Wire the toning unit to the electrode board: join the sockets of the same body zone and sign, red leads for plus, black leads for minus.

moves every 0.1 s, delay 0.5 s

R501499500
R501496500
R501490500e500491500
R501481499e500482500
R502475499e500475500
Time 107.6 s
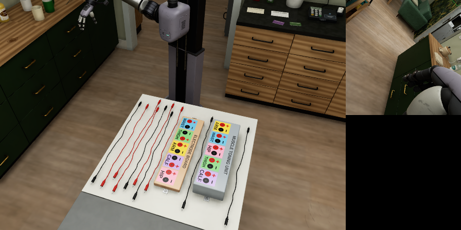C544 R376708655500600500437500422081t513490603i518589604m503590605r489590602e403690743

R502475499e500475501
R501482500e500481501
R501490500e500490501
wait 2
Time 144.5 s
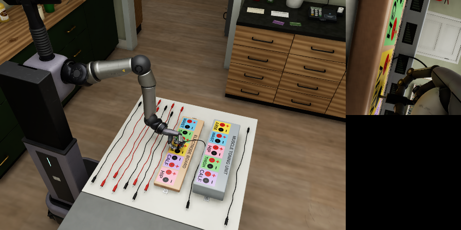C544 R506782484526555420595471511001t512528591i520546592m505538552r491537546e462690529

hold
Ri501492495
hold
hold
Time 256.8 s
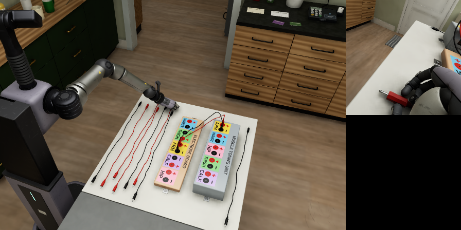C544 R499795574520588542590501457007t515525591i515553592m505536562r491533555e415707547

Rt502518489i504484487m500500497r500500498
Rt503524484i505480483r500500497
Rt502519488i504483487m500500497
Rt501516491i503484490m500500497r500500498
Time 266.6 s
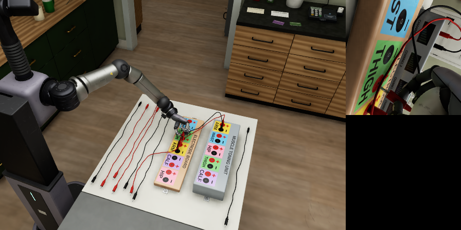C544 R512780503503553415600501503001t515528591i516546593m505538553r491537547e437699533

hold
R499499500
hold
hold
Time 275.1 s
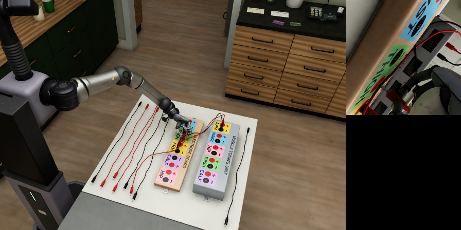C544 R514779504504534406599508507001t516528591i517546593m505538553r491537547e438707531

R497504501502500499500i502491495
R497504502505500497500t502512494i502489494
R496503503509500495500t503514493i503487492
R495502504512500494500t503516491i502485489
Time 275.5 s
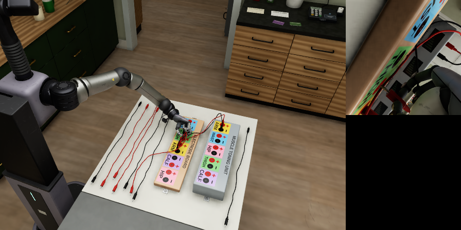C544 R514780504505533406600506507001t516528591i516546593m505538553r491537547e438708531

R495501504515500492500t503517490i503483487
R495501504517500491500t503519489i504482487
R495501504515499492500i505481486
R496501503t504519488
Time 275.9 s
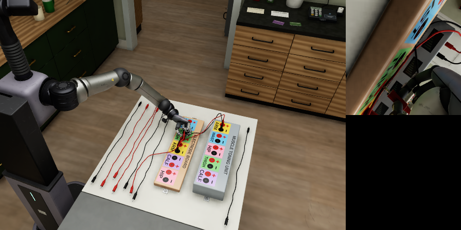C544 R514781504505536407600503507001t515528591i517547593m505538553r491537547e437709531

hold
R498501502502500499500
hold
hold
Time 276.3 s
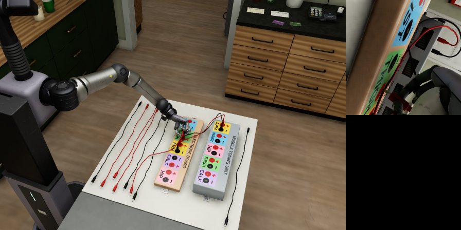C544 R513781505509549414600493507001t515529591i515547593m505538553r491537547e435705534

R499501501
hold
hold
R499498500
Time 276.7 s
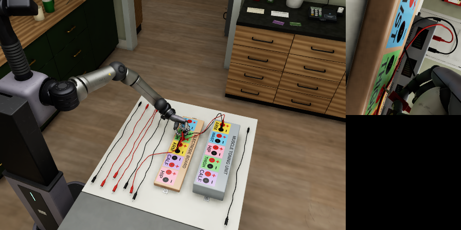C544 R512782506512554417599489507001t516528591i515546593m505538553r491537547e433704536

R499495500t502518489i504483487
R499493500
R499491500t501515491i504485489
R499492499t500511495i502489493m500501499
R499493499t500508496i502492495
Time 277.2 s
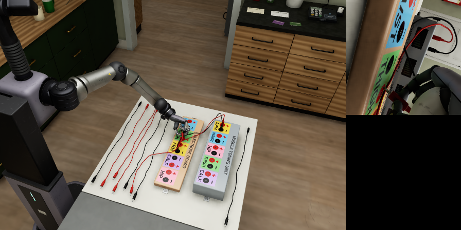C544 R512782506512554417599489507001t516528591i515546593m505538553r491537547e433704536

hold
R499497500
Ri500491494
hold
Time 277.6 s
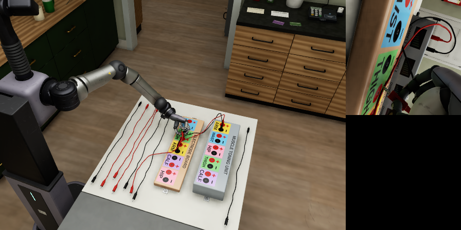C544 R512780506512554417599489507001t517528591i515546593m505537553r491537547e433702536

hold
hold
hold
hold
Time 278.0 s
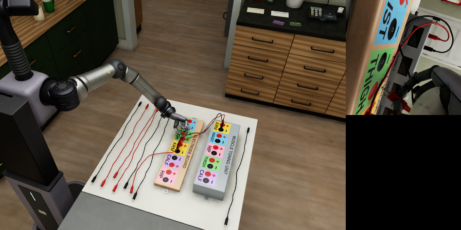C544 R512779506512554417599489507002t516528591i517546593m505538552r491537547e432701537

hold
R501499498496498504500
R503500496492497509500
R505501495489495513500
R505502495488495516500
R503503496489495515500
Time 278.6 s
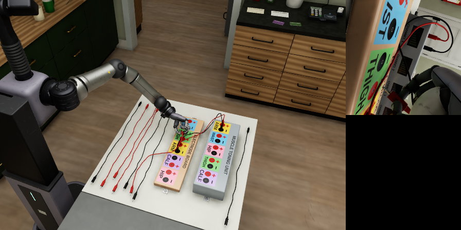C544 R512779506512554417599489507002t516528591i515546593m505538552r491537547e432701537

R501504498490496513500
R499503499493497509500
hold
hold
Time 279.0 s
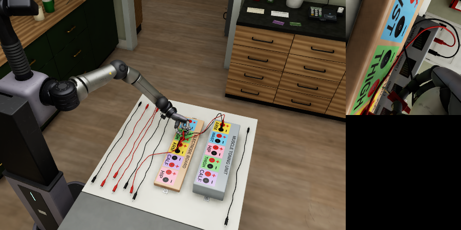C544 R513779505510548413599500511002t516528591i515546593m505538552r491537547e434701535

hold
hold
hold
R500500501501500501500
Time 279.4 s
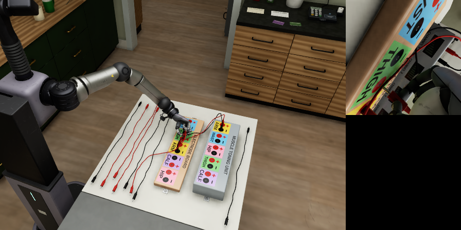C544 R514780504507540409598515514002t516528591i515546593m505538552r491537547e438702532

R500502502501499503500
R499503502
R498503501
R498502500500500501500t500508496i502492495m500499501
Rt500509496i502491495
R499501500t500511495i502490493
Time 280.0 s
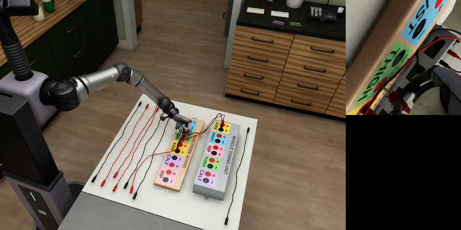C544 R514780504507540408597517515002t516528591i515546593m505538552r491537547e438702532

Rt500508496i500491494
hold
Ri502492495
hold
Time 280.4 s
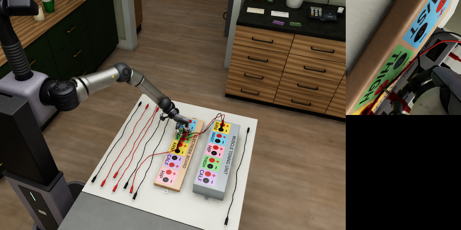C544 R514782505507540409597519515002t516528591i517546593m505538552r491537547e439702531

Rt501509496i500491494
Rt501510495i500489493
hold
Rt501508496i502492495
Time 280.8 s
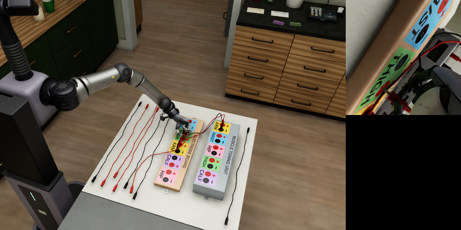C544 R514782505506540409597519515002t515528591i517546593m505537553r491537547e439702531

hold
hold
Ri500491495
hold
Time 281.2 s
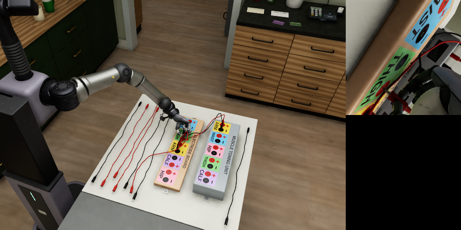C544 R514782505506540409597519515002t515528591i515546593m505537553r491537547e439702531

hold
hold
hold
R499500499t501510496i502491494
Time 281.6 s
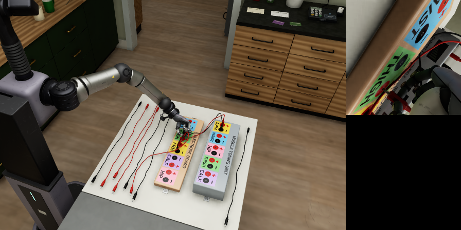C544 R514782505506540409597519515002t516528591i518547593m505537553r491537547e439702531

R498501500i502490494
R497501500502500497500
R495501502506500494500t501510495e495496505
R494500503509501490500
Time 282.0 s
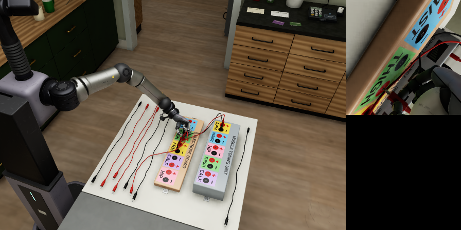C544 R514782505506540409597519515002t516528591i516546593m505537553r491537547e439702531

R493500504511501489500
R494500503509501491500t502512494i503488492
R496500502t502514493i503487491
Rt502516491i503485489
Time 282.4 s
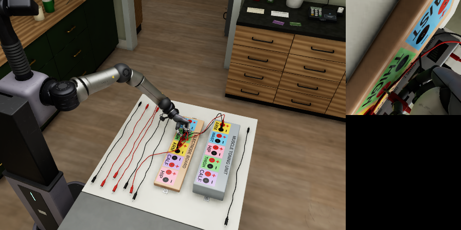C544 R514782505507541409597518516002t515528591i516546593m505537553r491537547e439703531

Rt502517490i504484488
Rt502519489i504482486
Rt503520488
R498501501500500498500t503519489
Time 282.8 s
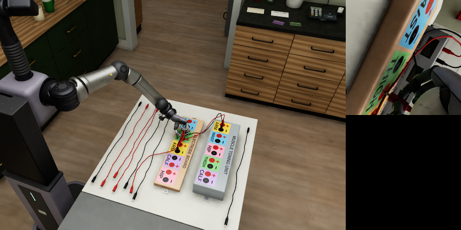C544 R512783506511549414599505516002t515528591i515546593m505537553r491537547e436701534

R498502501501500494500
R497503500501500492500
R497504500501499491500
R498504499501499493500t503518490i504483487
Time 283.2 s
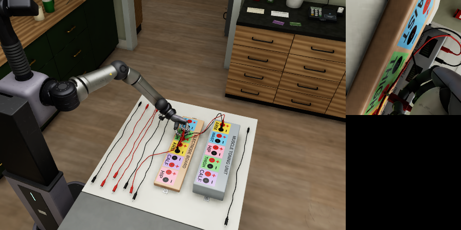C544 R512783506512550414599504516001t515528591i515547593m505537553r491537547e435701535

R498505500501500495500
R498506499
R499507499
R499508499
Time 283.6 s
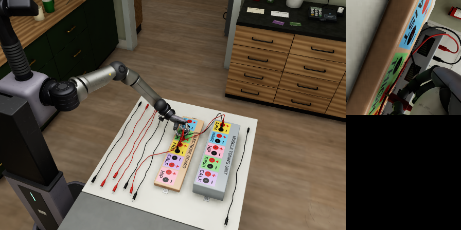C544 R512783506515550415599498516001t515528591i515547593m505537553r491537547e433703536

hold
hold
hold
R498503499
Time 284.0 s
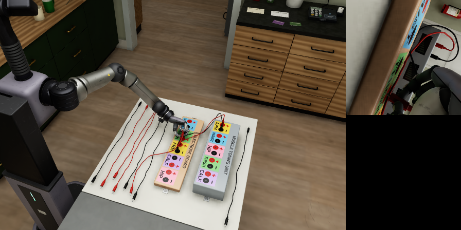C544 R512784506518550415598492516001t514528591i515547593m505537553r491537547e431706537

hold
hold
hold
R498499499
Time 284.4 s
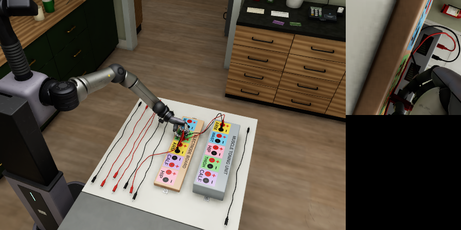C544 R512785506518550415598492516001t513529591i515547593m505537553r491537547e431707536

R499497500t504513493i503486491
R499496500t501505498i501495497
Rt500499500i500501500
R499497499500500499500t499498500i499502500
R499498499t499496500i499503500
Rt499495500i499504500
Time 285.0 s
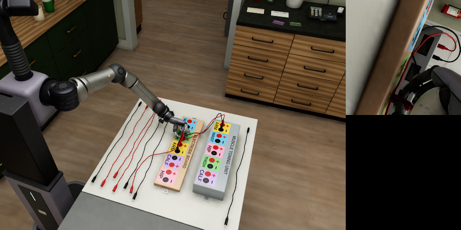C544 R512785506518550415598492516001t514529591i515547593m505537553r491537547e431707536

Rt500494500i499508499m500499504r500499504
Rt501498500i500506499m500499506r500497505
Rt501501500i500503499m500499506r500498505
Rm500500505r500499504
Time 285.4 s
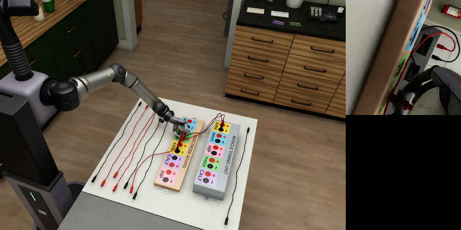C544 R512784506518550415598492516004t514527591i515549593m505537553r491537547e431707537

R499498499m500500504r500500504
R499493499500500503500i500499500
R499488499499501505500
R499485499499502506500
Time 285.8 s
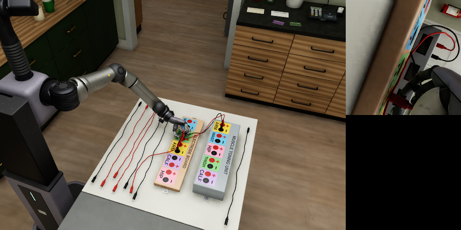C544 R512784506518550415598492516011t514522591i514556592m505536557r492534551e431707537

R498485499499502506500
hold
R498494499500501503500
hold
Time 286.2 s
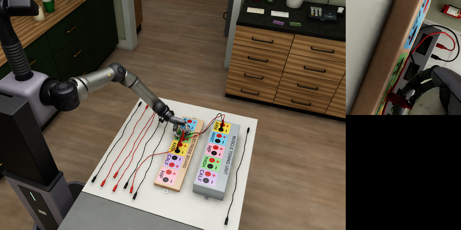C544 R512784506517550415599493516010t514524591i515555592m505536562r491534555e431706537

R499498500
hold
hold
hold
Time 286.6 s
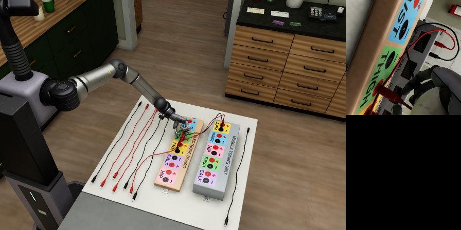C544 R512780505512550414599499514009t514524591i515555592m505536562r491534555e433700536

R498499501t500503500i500495500
Rt500504500
Ri501494499
Rt500503499
Ri500497500
hold
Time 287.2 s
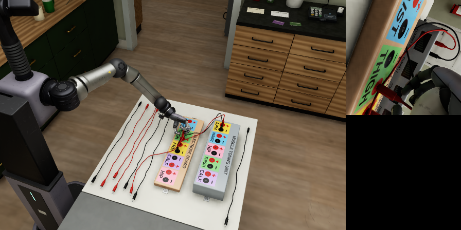C544 R512779505512550414599500513009t514524591i515555592m505536562r491534555e433700536

Rt500499499i500498499
Rt501505497i501493496m500500498r500500499
Rt502510495i503488493m500500497r500500497
Rt501510495
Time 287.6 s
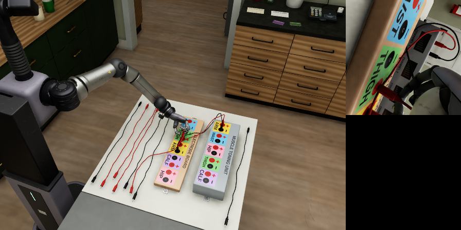C544 R511779506511550414599500513002t514528591i515549591m505536562r491534555e433699536

Rt501511495i502488493m500500497
R498500499i503487492r500500498
R499502498i502488493m500500497r500500498
R499503498t501507496i502490494r500500498
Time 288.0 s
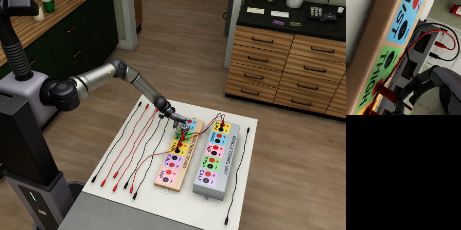C544 R512779506512550414599500514000t515531589i516546591m506536561r491534555e433699536

R499505498t501505498i501493496m500500497r500500498
R499506498500500500500t501503498i501495497r500501498
R499506498t501502499i501496498r500501498
R499505498t501501499i501497498m500501499
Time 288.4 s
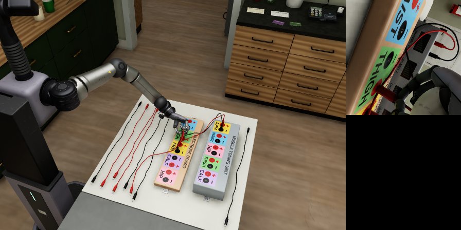C544 R512779506512550414599500513000t515531589i516546591m506536558r491534552e433699536

R499507498t501501500i500497499m500501500
R499508498t501502500m500501501r500500501
R498508498t501504498i501495498
R498509498t501506497i501494497m500500499r500501500
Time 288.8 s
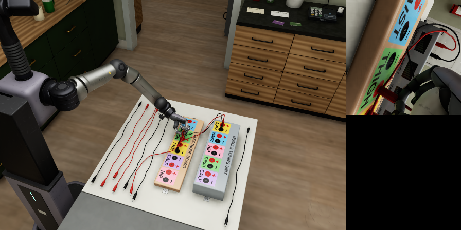C544 R512780506512550414599500513000t514530589i516546591m506536555r491535549e434701536

R497510497t501505498r500501499
R497511498t501506498i501492497r500501498
R497512499t501509496i502490495
R498512499t501510495i502488494m500501499
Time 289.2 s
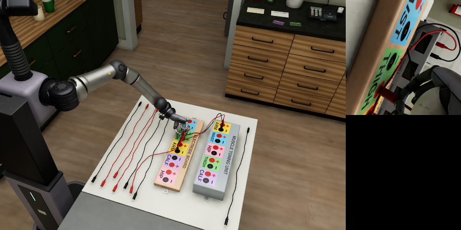C544 R512781506512550414599499514000t515530590i516546591m506537555r491535549e434702536

R500513499
R500513498t501509496i502489495
R500514497t502508496
Rt501508496
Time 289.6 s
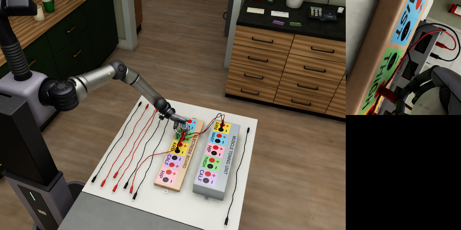C544 R512781506513550414599499514000t514531589i516546591m506537553r491536548e434702536

Ri502490495
hold
Rt502509496i502489495
Rt502510495i503488494
